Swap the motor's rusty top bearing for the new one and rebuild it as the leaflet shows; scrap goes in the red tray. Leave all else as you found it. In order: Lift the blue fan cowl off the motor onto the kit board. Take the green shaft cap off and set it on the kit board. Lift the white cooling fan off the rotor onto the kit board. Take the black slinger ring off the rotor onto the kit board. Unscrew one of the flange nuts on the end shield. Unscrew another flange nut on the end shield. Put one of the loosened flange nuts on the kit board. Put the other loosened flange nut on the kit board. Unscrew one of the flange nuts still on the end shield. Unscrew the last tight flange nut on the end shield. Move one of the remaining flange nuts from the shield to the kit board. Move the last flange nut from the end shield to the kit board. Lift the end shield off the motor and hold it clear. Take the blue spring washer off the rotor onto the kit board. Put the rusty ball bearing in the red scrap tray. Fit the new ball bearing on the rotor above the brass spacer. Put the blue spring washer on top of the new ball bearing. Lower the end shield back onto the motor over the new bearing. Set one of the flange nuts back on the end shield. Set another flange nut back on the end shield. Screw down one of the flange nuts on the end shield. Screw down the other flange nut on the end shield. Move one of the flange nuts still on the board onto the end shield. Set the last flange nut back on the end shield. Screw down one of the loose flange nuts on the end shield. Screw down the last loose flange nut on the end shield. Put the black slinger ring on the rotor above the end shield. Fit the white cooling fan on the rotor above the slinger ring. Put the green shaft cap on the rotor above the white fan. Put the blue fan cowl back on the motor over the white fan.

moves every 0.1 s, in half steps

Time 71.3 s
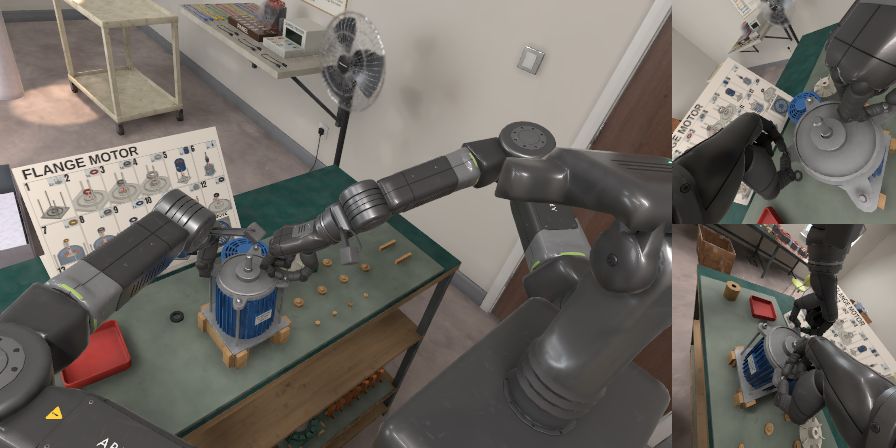C538 R502656397494600500400494499000t517535606i519555608m507544568r490541560l478541554e600588424 L466656400500600499509499400000t518465606i519444608m507455564r490458558l478459553e442600302

R498500498498438500500e501536508 L502500496496436500500
R498500498500440500500e497568514 L502500496496438500500
R500500496500440502500e493592515 L502500496496438500500
R498500496500426498500t501507497i501495497m500500499e469604510 L500500496494426498500
R498502496502408496500e440600499 L500500496496408498500
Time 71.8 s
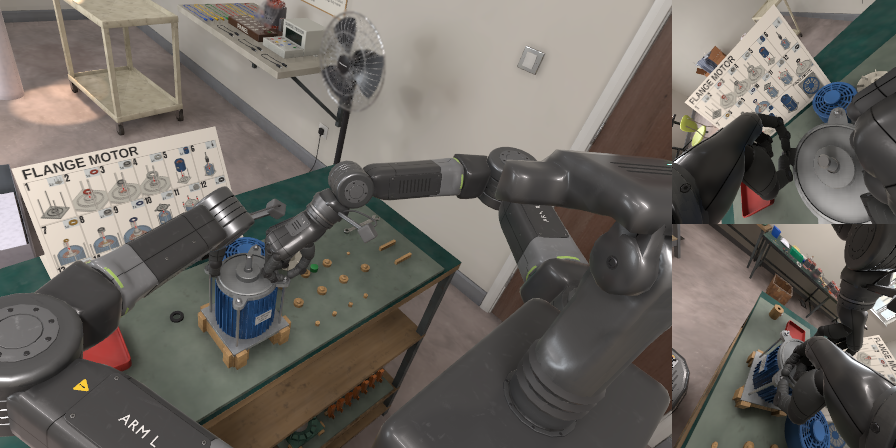C538 R501655397495600497417494445000t518535606i519555608m507544568r490541560l478541554e598604427 L466656399504600496562494422000t516464606i526446608m507455564r490457556l478458551e446597310

R500502494504394494500t501508497i501493496m500500498r500500499l501500499 L500500494496394498500t504490495i495509494m500500499
R500502494506384494500t501508496i501492496 L500500494498382500500
R501502492506398496500t501508496r500501498l500500499 L500500494498398502500t505489494i496510493
R500502494502442498500t501509495i502491495m500500499l500500499 L502500494498442502500
Rt501510495i502491495m500500499
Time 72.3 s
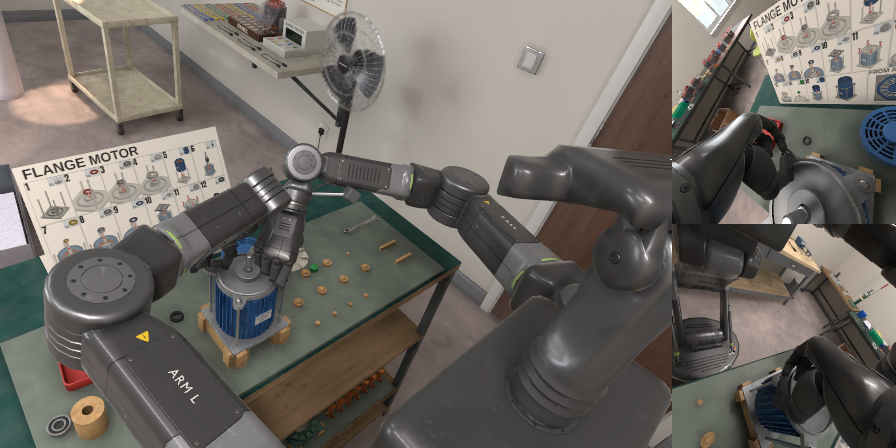C538 R501655396499600498484498401000t518535606i519555608m507544566r490542559l478541553e578613423 L467656399507600500599493493000t518465606i519444608m507455563r490457556l478458551e456597325

R502502498502498498500 Lt503489494i501510494
Rt501511494i501490494m500501498r500501498l500501499
R500498498500500500500 L500498498500500500500
hold
hold
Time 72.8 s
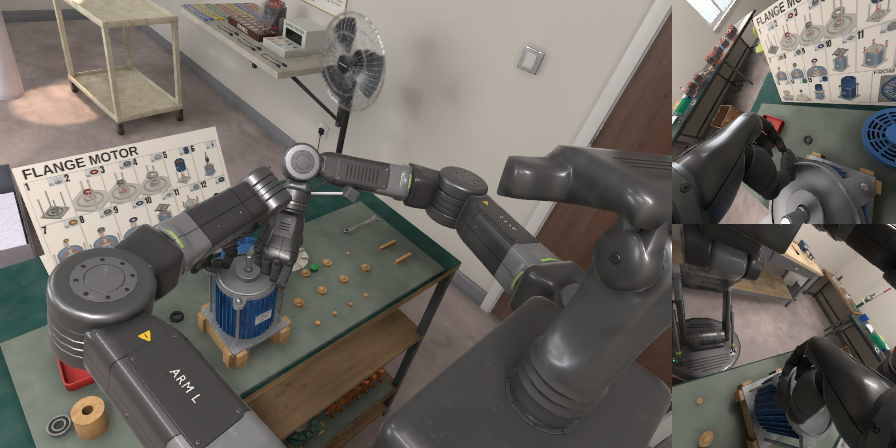C538 R501655396498600498485498401000t518535606i519555608m507545564r490543557l478542552e578613423 L467656399507600500600493494000t519465606i519444608m507455563r490457556l478458551e456597325

hold
R500498498500500500500
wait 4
R500500498502508498500t501506497i501494497l500500499 L500500498500508500500t500494497i501505497
R502502498500522496500t501500500i500499500l500500501 L500502498500522500500t500499500i500501500
R502502500496558498500t500499500i500501500l500500501 L500502498500560500500t500501500i500499500
